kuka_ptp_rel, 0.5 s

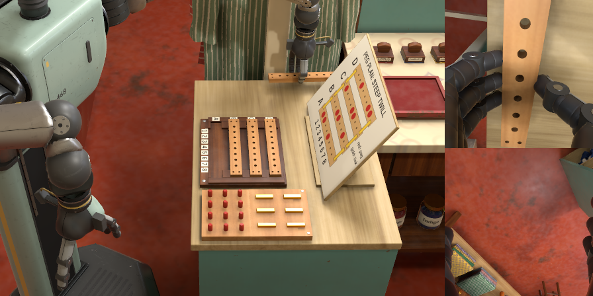R joints 158 60 -144 119 -85 30 45, 422 -381 282, -1 0 -100, 0 100 0, 126, tips 0 -75 145, 23 74 147, 0 74 147, -23 74 147. L joints 100 66 -130 52 -67 22 -161, 473 686 33, -1 -1 -100, 50 -87 0, 26, tips 0 23 144, 23 -21 146, 0 -21 146, -23 -21 147. Torso joints 776. Base. Camera 1007 -999 1300, -32 67 -67, 90 44 1

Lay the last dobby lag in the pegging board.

R: PTP_REL {A1 -0.40, A2 -0.05, A3 -0.07, A4 -0.10, A5 0.32, A6 -0.24, A7 0.06}
L: PTP_REL {A1 5.12, A2 12.04, A3 7.42, A4 34.61, A5 -4.22, A6 -16.39, A7 44.35}
L: GRIP(11.6)
SET_torso({t1 2.0})
